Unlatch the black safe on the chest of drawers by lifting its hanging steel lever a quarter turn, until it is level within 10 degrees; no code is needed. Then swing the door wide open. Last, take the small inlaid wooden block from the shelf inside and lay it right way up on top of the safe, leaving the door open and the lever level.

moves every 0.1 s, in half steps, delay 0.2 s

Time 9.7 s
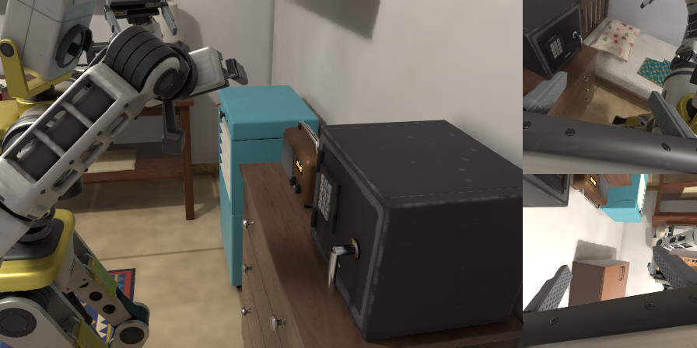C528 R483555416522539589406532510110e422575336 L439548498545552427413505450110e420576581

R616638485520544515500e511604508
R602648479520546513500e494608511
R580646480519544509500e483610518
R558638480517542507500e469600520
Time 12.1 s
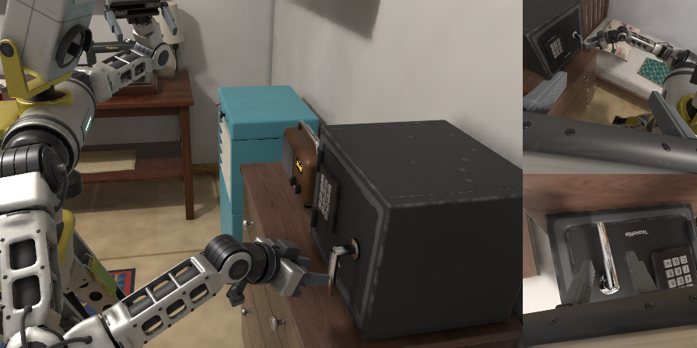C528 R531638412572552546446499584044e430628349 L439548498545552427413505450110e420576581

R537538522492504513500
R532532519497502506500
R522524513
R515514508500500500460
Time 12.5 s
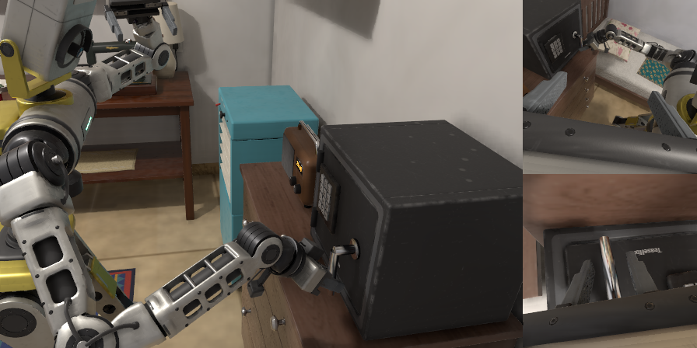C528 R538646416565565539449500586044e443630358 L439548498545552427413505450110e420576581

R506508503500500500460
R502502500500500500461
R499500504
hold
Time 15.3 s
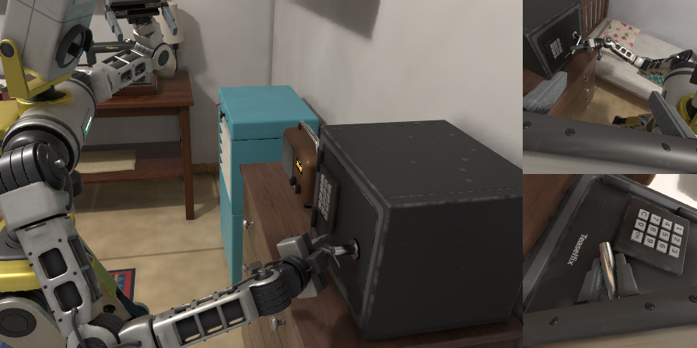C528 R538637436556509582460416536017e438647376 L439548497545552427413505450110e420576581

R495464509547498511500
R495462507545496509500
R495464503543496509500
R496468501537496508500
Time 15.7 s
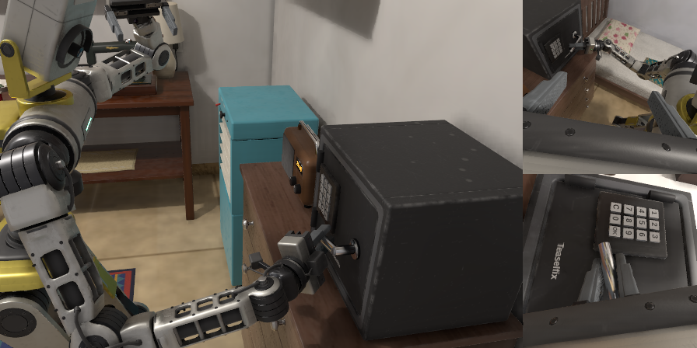C528 R538632438556491582466407513017e437651382 L439548497545552427413505450110e420576581

R496476501530498504500
R490482500520500503500
R482488501512506502500e475514518
R469490503508514499500e455520516
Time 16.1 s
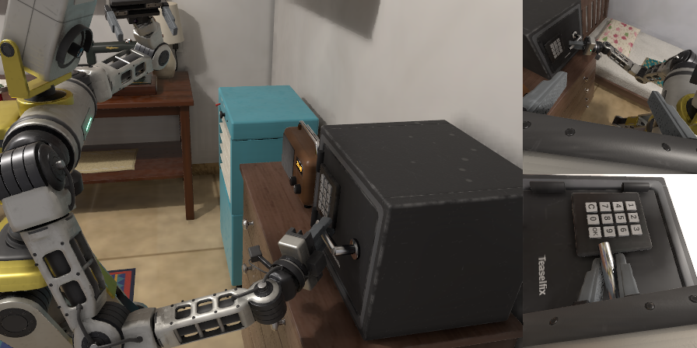C528 R538627438557477579470405494017e436653387 L439548498545552427413505450110e420576581

R459492504506520499500e440522509
R452492507504522501500e435520504
R450494511502522500500e435514500
R449496515502522500500e440508493
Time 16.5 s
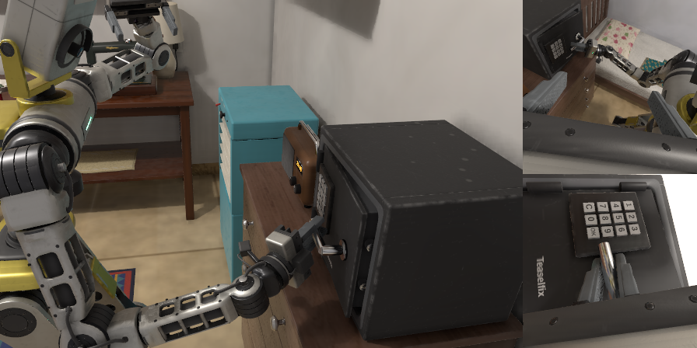C528 R533627438567476571469405497018e427657389 L439548497545552427413505450110e420576581

R451496517502522502500e447504490
R459496516504516503500e457506506
R470494514504508501535e466510521
R482494509506502501500e484504510
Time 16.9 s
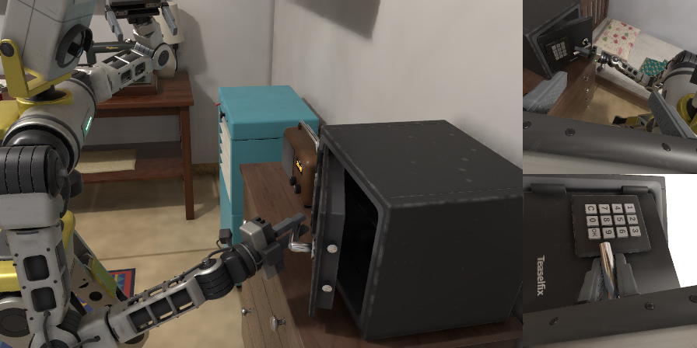C528 R524627440580478555469405507017e414659387 L439548498545552427413505450110e420576581

Re498498488
hold
hold
R498498500
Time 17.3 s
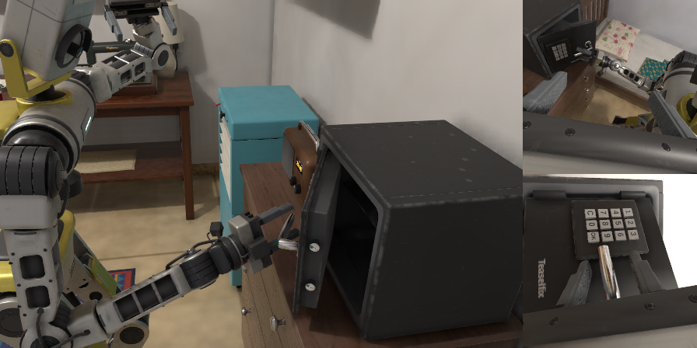C528 R520627442583478551470405508052e409660391 L439548497545552427413505450110e420576581

hold
hold
hold
R488502488501494506500
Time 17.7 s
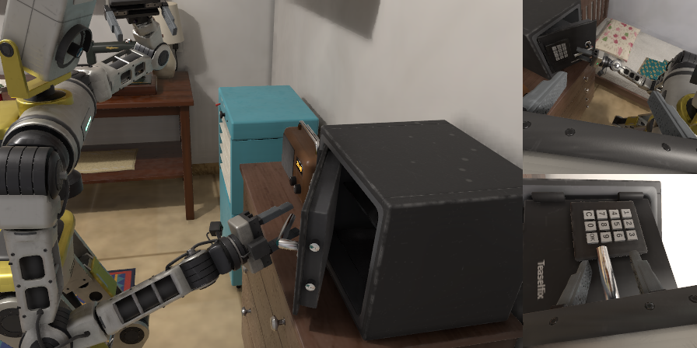C528 R520627442583477551470405507052e410660390 L439548498545552427413505450110e420576581

R474506474502490512500
R458510455505484521500
R448512442506478525497
R448510427506474525500e459458411
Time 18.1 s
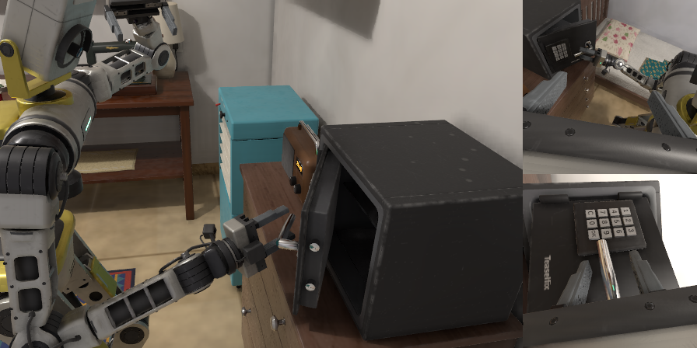C528 R516628438581482555476403504052e407659387 L439548498545552427413505450110e420576581

R456508418509474524495e463462434
R467504408513472518500e477476462
R482500402516472513495e500486476
R507494402519470511500e536488473
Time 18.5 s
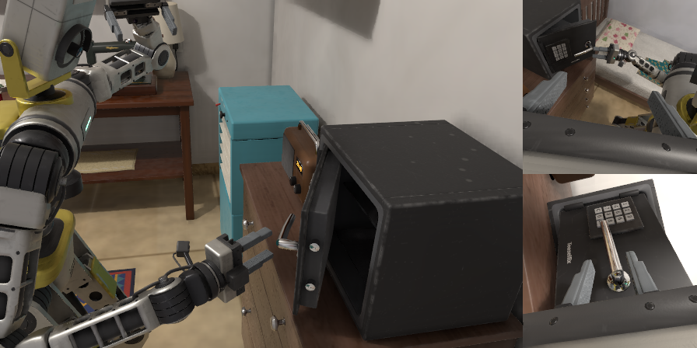C528 R507630424574492567492400497044e399652371 L439548497545552427413505450110e420576581

R534490410519470511496
R565486429517474509500
R586486450513476508497
R596486466513478508500
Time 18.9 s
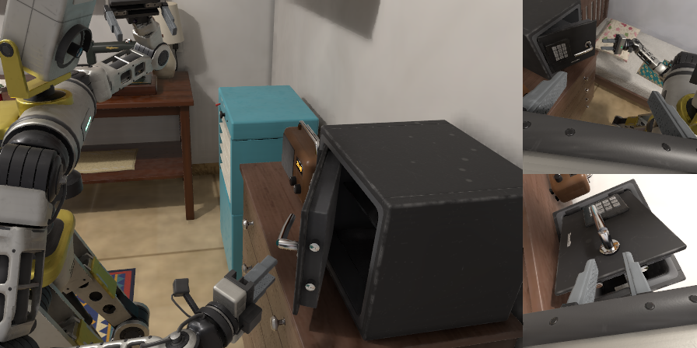C528 R510628402557489582505402483035e405648364 L439548497545552427413505450110e420576581

R597486476511482508500
R590490503509486507500
R582496533505490507500
R561502562503494505500
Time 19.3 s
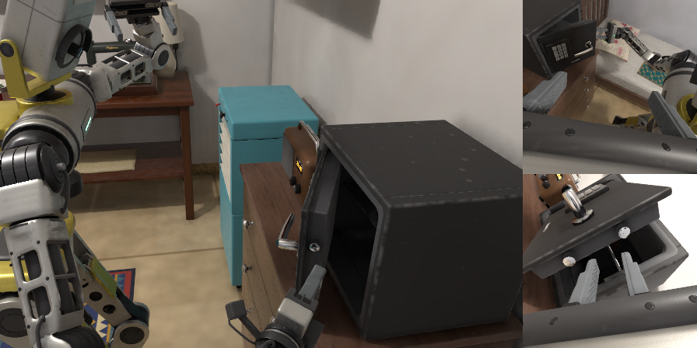C528 R530625396544483588513404475032e432641362 L439548497545552427413505450110e420576581

R539506575502498502497
R506508566500500500497e498522528
R475504543500502502500e468530509
R446502526504502513500
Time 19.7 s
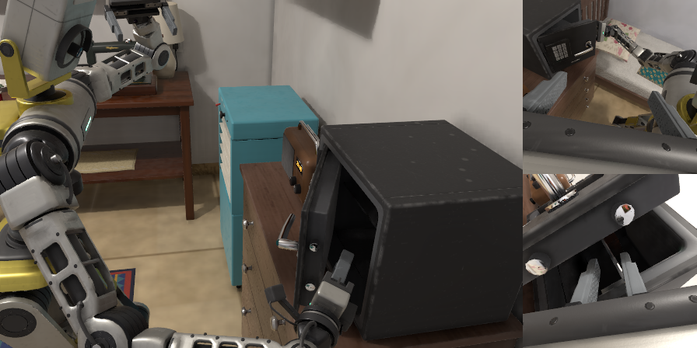C528 R541625408540482590517405474029e447638370 L439548498545552427413505450110e420576581

R428498522511502522500
R415496528516500529500
R412496533518500531500
R413496538517500533500
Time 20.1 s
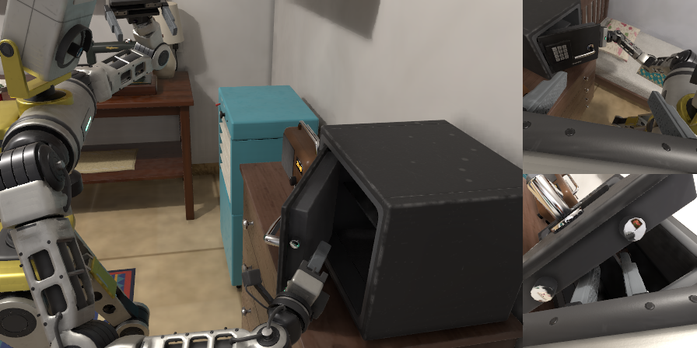C528 R529625414543483589527409469029e436644368 L439548497545552427413505450110e420576581

R417494544518500531500
R421494553518500531500
R426494560520500531500e430502496
R431494569520500529500
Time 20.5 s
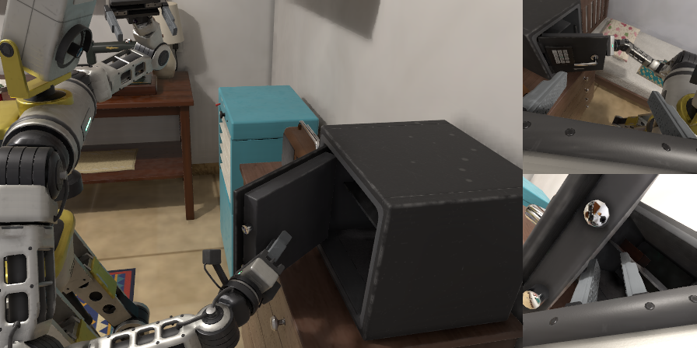C528 R513625421547483586545420460029e416647363 L439548497545552427413505450110e420576581

R438494574520500529500
R446494579520500529500
R453494582522500530500
R463494581520500527500
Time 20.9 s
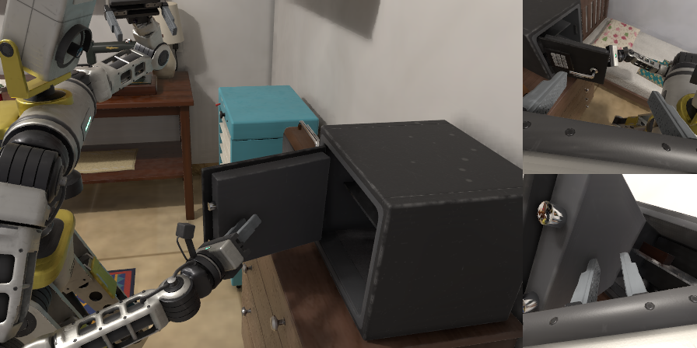C528 R497624436553483583563442448029e403646361 L439548497545552427413505450110e420576581

R475496573517500525500
R484498554513500518500
R491498531508500511505
R505500505505506507500
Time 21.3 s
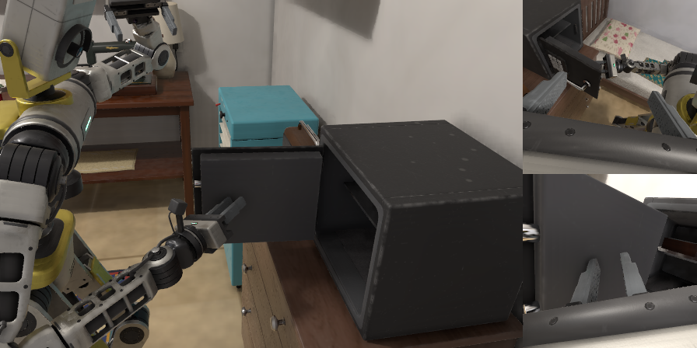C528 R489623452557483581572462441029e407643357 L439548498545552427413505450110e420576581

R520500485503514505509
R535500469507522507500
R547500458509528509509
R552502453508532511500e520486487
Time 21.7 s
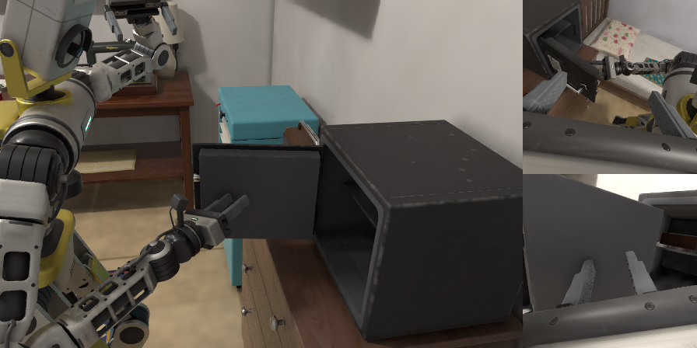C528 R491623453563482576569469435043e411641356 L439548498545552427413505450110e420576581

R552502453508532511509
R553498455506532511500
R557496458506532513511
R565494459508532515500
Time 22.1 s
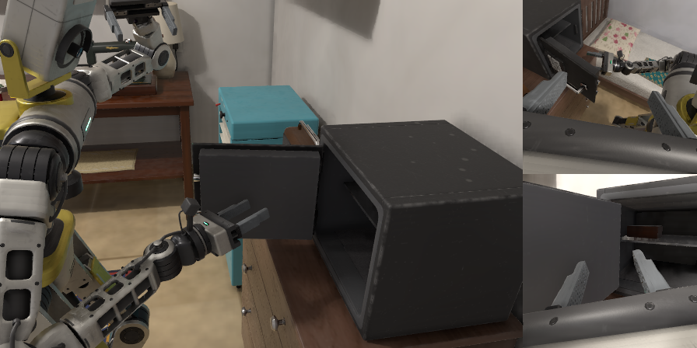C528 R502623443580484558555479419061e414639354 L439548498545552427413505450110e420576581

R572490464508530517512
R580480478505524523500
R587472489502518527511
R589466499502514529500
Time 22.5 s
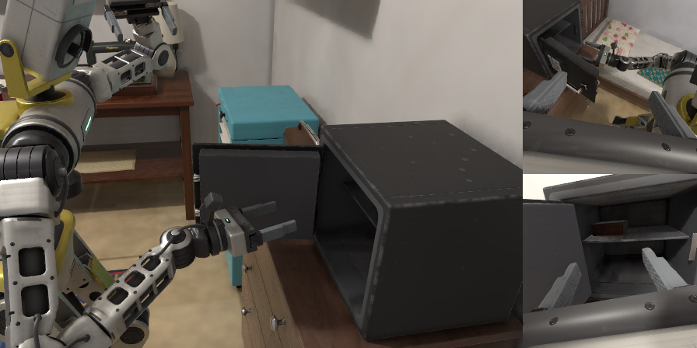C528 R517621435592492538537489408084e424638355 L439548498545552427413505450110e420576581

R590466505502510529511e599458529
R588464509500506528500
R581464510500506526504
R561472509501504522500
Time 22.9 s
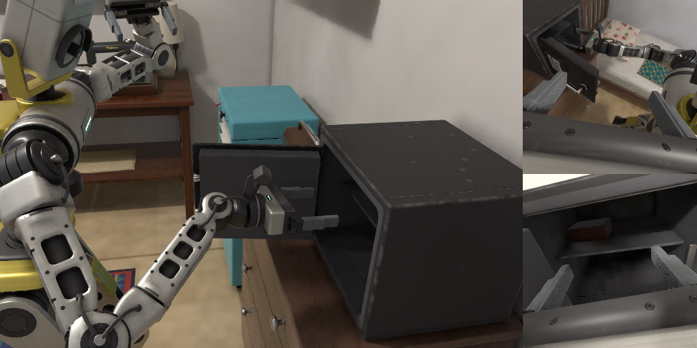C528 R536614435595511529529496404106e445631361 L439548498545552427413505450110e420576581

R542480506500502514500
R520490503501500506500
R506496501502500502500
hold
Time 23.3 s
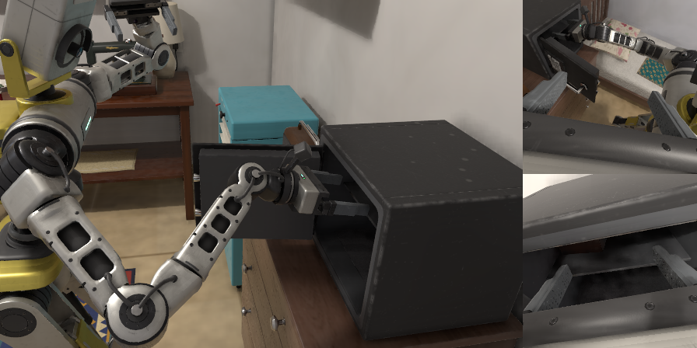C528 R548609437594524526527499404110e458624368 L439548498545552427413505450110e419576581

hold
R498508500497496506500
R498514500494490513500
R496522499491486521500
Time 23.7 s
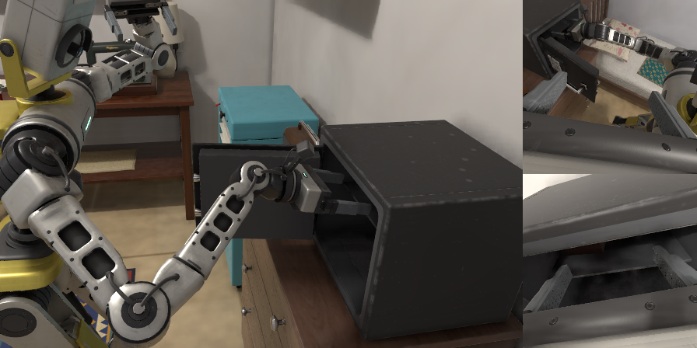C528 R548609437593525526527500404110e459624368 L439548498545552427413505450110e419576581

R494528501490480527500
R495532503490476527500
R497530504493472521500
R501526508499466510500
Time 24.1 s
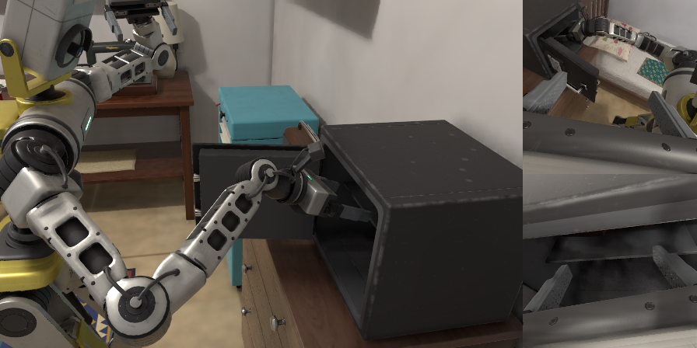C528 R548614437584541535539499408110e460619366 L439548498545552427413505450110e419576581

R506518511506464499500
R508512513512466490500
R510508516515470484500
R513504518517472480500
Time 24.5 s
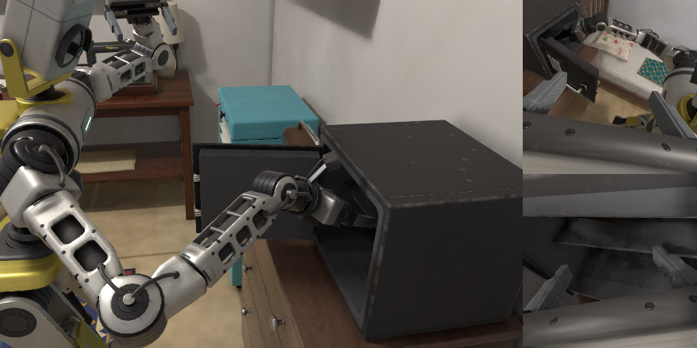C528 R548618439571544554560502420110e459615362 L439548498545552427413505450110e419576581

R521502519517472480500
R539496524515478482500
R552490528515484484500
R549492526510490489500
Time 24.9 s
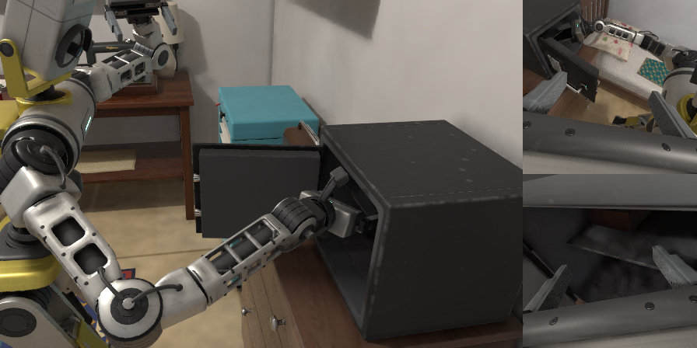C528 R551619442564530571574502432110e458618363 L439548498545552427413505450110e419576581

R538494518505498495500
R519494509
R506498503
hold
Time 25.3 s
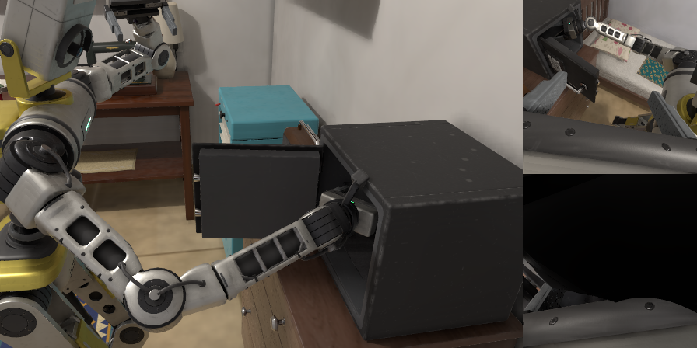C528 R562618447561519577578501438110e464621374 L439548497545552427413505450110e419576581

hold
R519502511500498498500
R537504520503498496500
R550506528505500497500
R556504529
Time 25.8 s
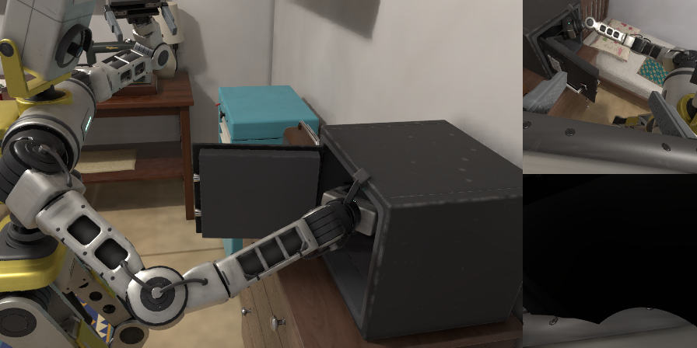C528 R563618448561519577578500438110e466621376 L439548497545552427413505450110e419576581

R557504535502504498500
R559504537500508498500
R555506541500512500500
R547502539500516502500
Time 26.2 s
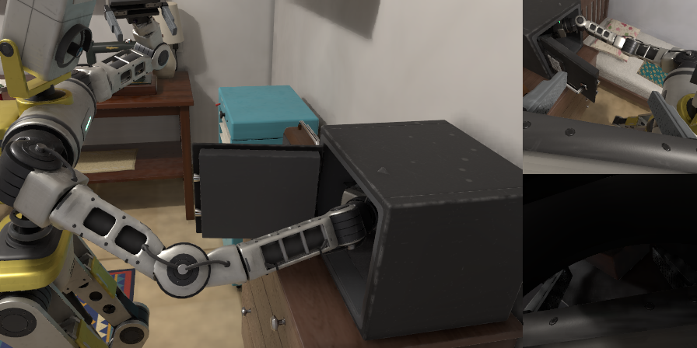C528 R575618455562515577578500438110e472619391 L439548497545552427413505450110e419576581

R533502533500520500500
R522500526498518500500
R511500518500512500500
R500500512500504500500
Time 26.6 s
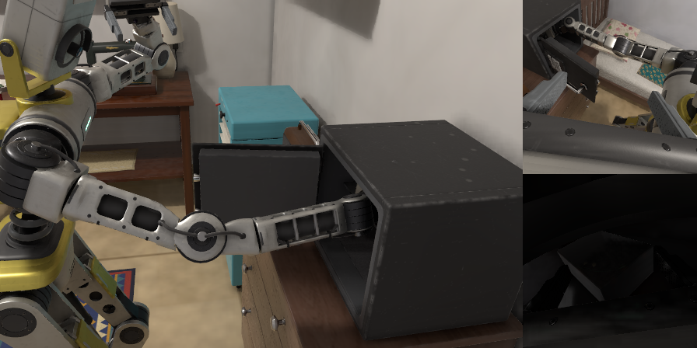C528 R584619463569515570571500430110e477614405 L439548498545552427413505450110e419576581

R484500502500494500500
R469498493500484500500
R460498494500480500500e492514458
R462496498500482500500e492510462
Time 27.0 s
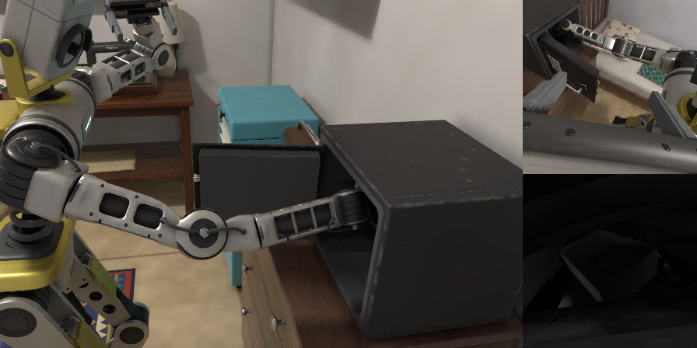C528 R585619465573515567568500427110e476614405 L439548498545552427413505450110e420576581

R465498507500484500500e493510477
R472500512500486500460e494508489
R484500514500492500460e498504500
R495500509500496500460e501500504
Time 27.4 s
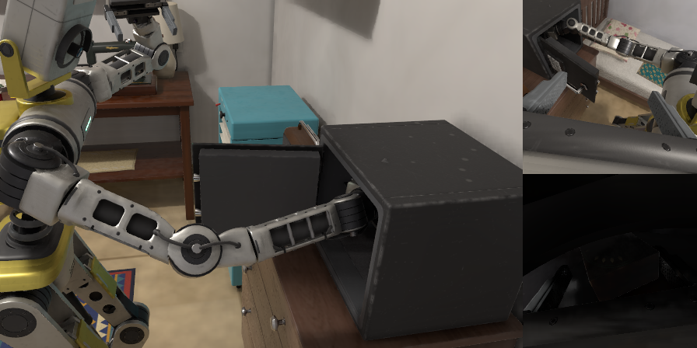C528 R577619463563515576577500436110e475617398 L439548497545552427413505450110e420576581

R499500506500498500460e501500506
R499500506500498500490
R497500506500498500490
R497500506500498500490
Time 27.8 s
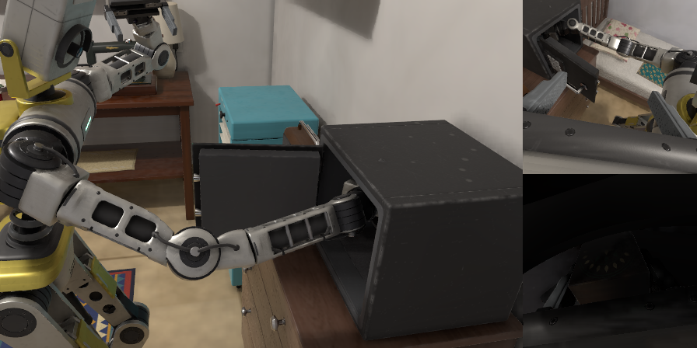C528 R575619464560515578579500439075e474618397 L439548497545552427413505450110e420576581

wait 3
R496498497
R490496486
R477488466500500500500
R463484448500506500500
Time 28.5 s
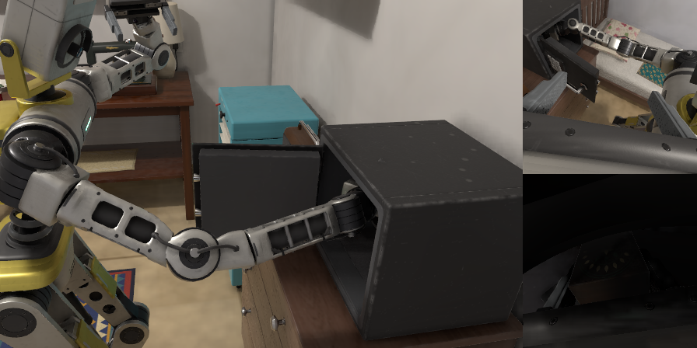C528 R575619464560515578579500439075e474618397 L439548497545552427413505450110e420576581

R451486436500514500500
R443492435500520500500
R437496436500522500500
R428496441500520500500
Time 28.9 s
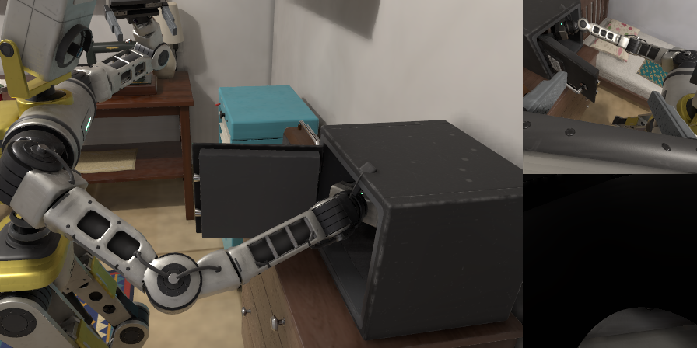C528 R566617453566516574575500434075e469621382 L439548498545552427413505450110e420576581

R416494451502518498500
R409492460502518498500
R404492465500518500500
R404490465500518500500
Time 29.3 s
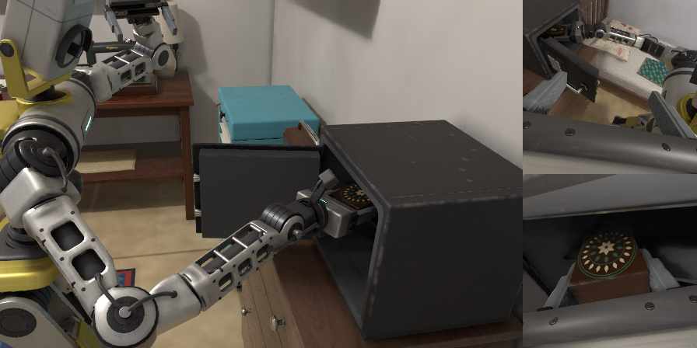C528 R552616442574516565566500425075e456621363 L439548497545552427413505450110e420576581

R404480467500520498500
R409468470500518498500
R433440478502516498500
R458416484500516500500
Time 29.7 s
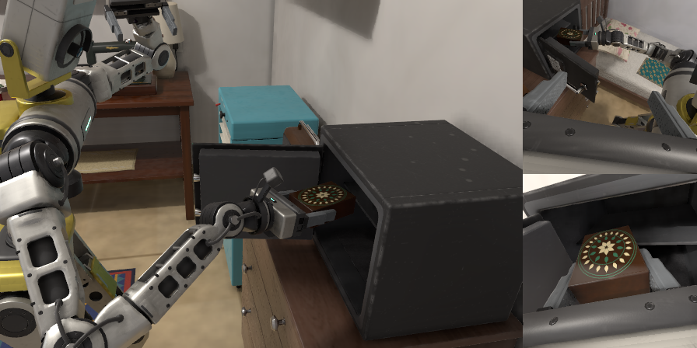C528 R529613435583516553554500416075e440629355 L439548497545552427413505450110e420576581

R481408489500512500500
R497410493500510498500
R510416500500508498500
R518420503500506500500
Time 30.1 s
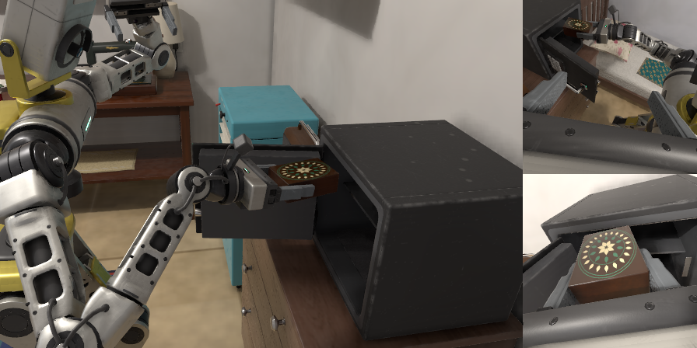C528 R521599432587516546546500411075e440627354 L439548498545552427413505450110e420576581

R520434503500504500500
R514454502
R508476501500502498500
hold
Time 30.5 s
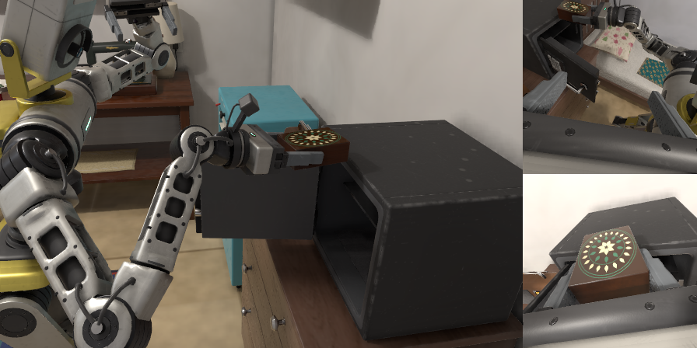C528 R524582432590516541542500409075e452621359 L439548498545552427413505450110e420576581

hold
hold
R518498503
R538494506
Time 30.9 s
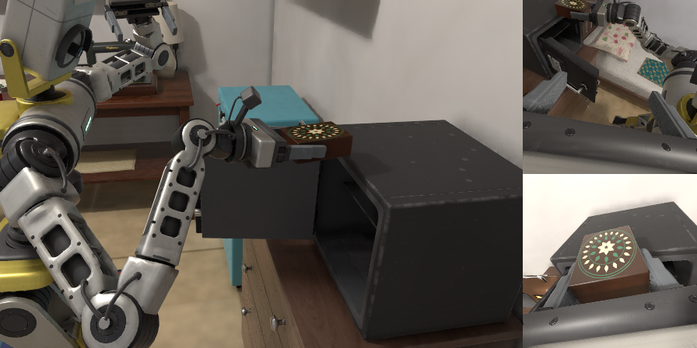C528 R525580432590515541541500409075e455620360 L439548498545552427413505450110e420576581

R559494511
R573494515502502500500
R582496518
R584500519
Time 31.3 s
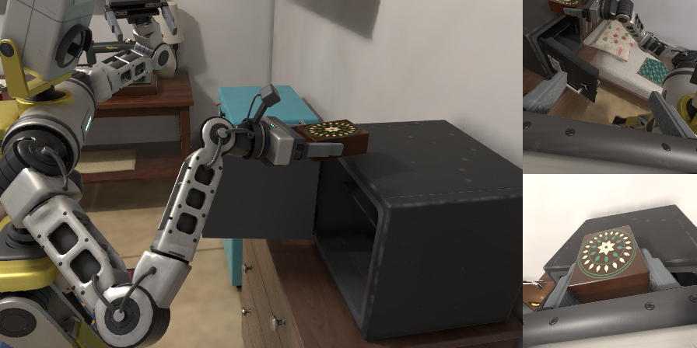C528 R532579433590516541541500409075e458619364 L439548498545552427413505450110e420576581

R592502518
R598504519
R592508520
R578516518
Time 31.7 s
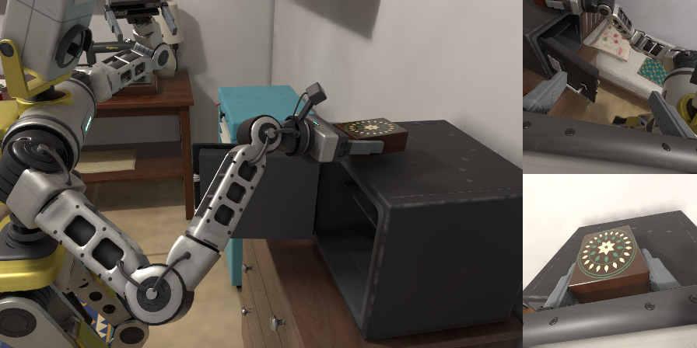C528 R553579438590516540540500409075e466618374 L439548497545552427413505450110e420576581

R549522509
R522526503
R504522501
R500514500
